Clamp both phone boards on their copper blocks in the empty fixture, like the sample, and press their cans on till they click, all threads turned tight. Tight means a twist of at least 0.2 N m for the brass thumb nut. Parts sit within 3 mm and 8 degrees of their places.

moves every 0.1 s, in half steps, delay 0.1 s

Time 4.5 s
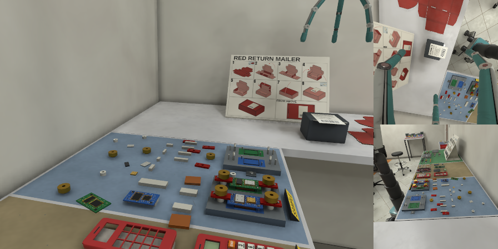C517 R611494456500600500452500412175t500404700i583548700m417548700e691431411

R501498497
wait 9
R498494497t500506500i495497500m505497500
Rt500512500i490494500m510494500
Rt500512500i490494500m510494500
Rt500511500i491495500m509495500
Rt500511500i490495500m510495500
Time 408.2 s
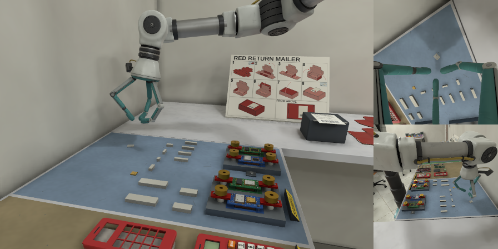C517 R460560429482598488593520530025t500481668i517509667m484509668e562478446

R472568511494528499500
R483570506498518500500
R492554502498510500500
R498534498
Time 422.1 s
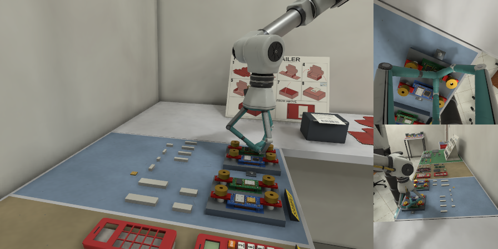C517 R546576414500600500594500467000t500498664i504503665m495503665e609456457

R461426482504520499500t500497499i499499498m502499498
R423430468505540497500t500486503i510505502m490505502
R390446457507556496500t500486503i511506502m489506502e414578493
R363468449511570495500e375608481
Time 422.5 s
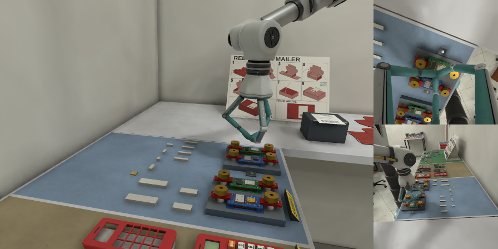C517 R541567413501600502591500458001t500493665i506503665m494503665e606457457

R348482444513578495500m496503501e349614467
R343492441516582496500
R343496441516582498500
R343496441518582500500
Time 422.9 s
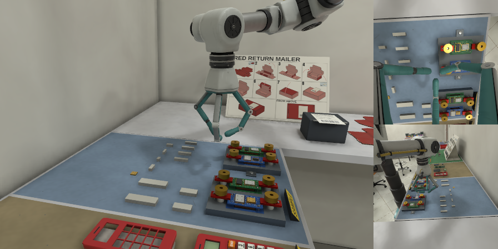C517 R518563405505600506565501424022t500482668i515508667m485509667e583476452

R343498441519582502500
R345498441519582504500
R350502444520580506500
R368514450520570506500
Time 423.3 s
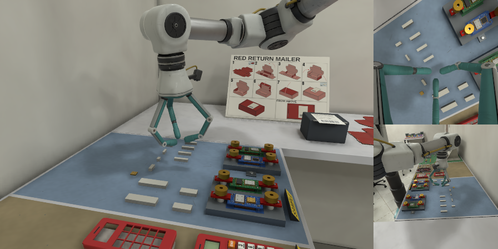C517 R488563395511599513518511402022t500482668i515508667m485509667e550490434

R390530459515558505500
R426550472512540506500
R457558483507524505500
R482550492
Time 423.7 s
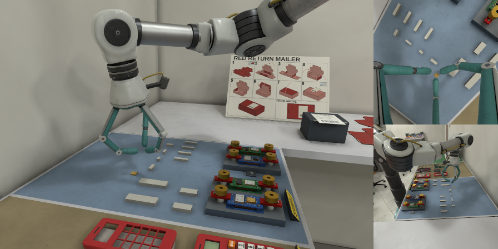C517 R472567389514597517488519403022t500482668i515508667m485509667e538493422

R493532495
R497516497
R501506496500500502500
R502502498
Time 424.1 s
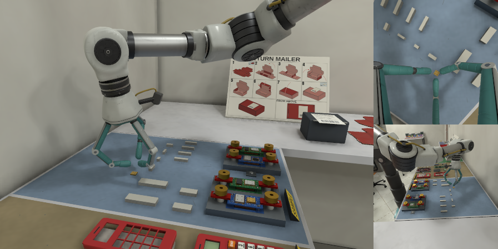C517 R469574388514597518483521404022t500482668i515508667m485509667e537495419

hold
hold
R502498498
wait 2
R502500498
R500504500
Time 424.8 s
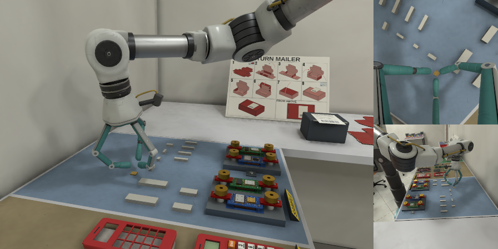C517 R469575388513597518483521404022t500482668i515508667m485509667e537495419

R498514502
R495522505
R495526505
R497526505
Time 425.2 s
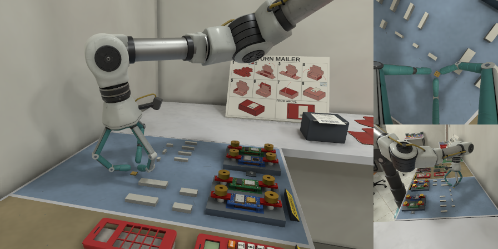C517 R468578389513597518483520404022t500482668i515508667m485509667e537496418

R498518502
Rt500503500i498499500m502498500
Rt500505500i496498500m504498501
R502500500t500505500i496498500m503498501
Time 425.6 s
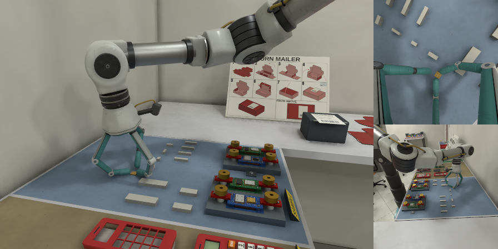C517 R467580390513597518483520404018t500485668i513508667m487507666e537497417

Rt500505500i496498500m503498501
R503500497t500501499i498499499m501500500
Rt500502497i495498497m504498498
R502500498t500502498
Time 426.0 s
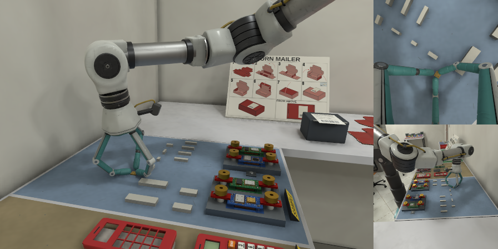C517 R467580390513597518483520404013t500489667i512506668m488506667e537497417

R501500496
R501498496t500501500
R501496496
R502492498
